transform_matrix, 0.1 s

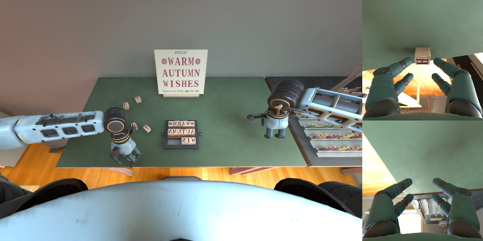R 342 -381 118, -4 -39 -92, 99 -12 1, 39, tips 18 -27 131, 19 27 131, -19 28 131, -19 -27 131. L 231 232 43, -38 9 -92, -24 -97 0, 40, tips 18 28 132, 19 -28 131, -19 -27 131, -19 27 131. Base. Head 0 60. Camera 119 0 586, 50 0 -87, 0 -100 0
right matrix: 0.114 0.993 -0.041 0.342 0.914 -0.121 -0.386 -0.381 -0.388 0.006 -0.921 0.118; gripper: 0.039; thumb: 0.018 -0.027 0.131; index: 0.019 0.027 0.131; middle: -0.019 0.028 0.131; ring: -0.019 -0.027 0.131
left matrix: 0.894 -0.238 -0.380 0.231 -0.219 -0.971 0.093 0.232 -0.392 0.001 -0.920 0.043; gripper: 0.040; thumb: 0.018 0.028 0.132; index: 0.019 -0.028 0.131; middle: -0.019 -0.027 0.131; ring: -0.019 0.027 0.131
base: 0.000 0.000 0.000
head: -0.001 1.050

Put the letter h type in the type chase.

right matrix: 0.115 0.993 -0.041 0.342 0.915 -0.121 -0.386 -0.381 -0.388 0.007 -0.922 0.119; index: 0.019 0.028 0.131; middle: -0.019 0.027 0.131
left matrix: 0.895 -0.238 -0.378 0.231 -0.220 -0.971 0.091 0.232 -0.389 0.001 -0.921 0.042; gripper: 0.029; thumb: 0.018 0.022 0.132; index: 0.019 -0.023 0.131; middle: -0.019 -0.022 0.131; ring: -0.019 0.021 0.131
head: 0.001 1.049
